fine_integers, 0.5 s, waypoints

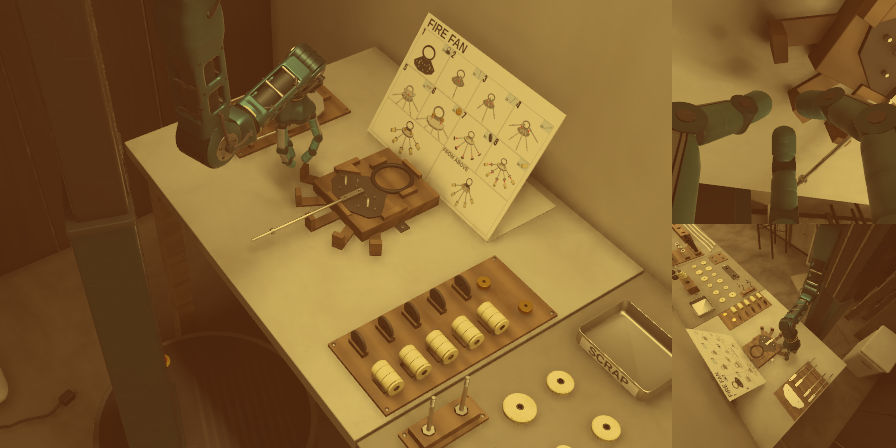R 276 178 86, 2 -21 -98, 31 -93 20, 21, tips 0 -19 152, 16 9 153, -16 9 153. Base. Camera -40 -1200 1324, 20 67 -71, 96 -27 1
27605,17750,8599,28956,4703,-231,2064,0,-1873,15238,1597,922,15256,-1619,934,15265,0,0,0

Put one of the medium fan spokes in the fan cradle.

22391,37131,8676,29518,4880,36,2094,0,-1862,15301,1633,927,15269,-1640,974,15279,-5,0,-5
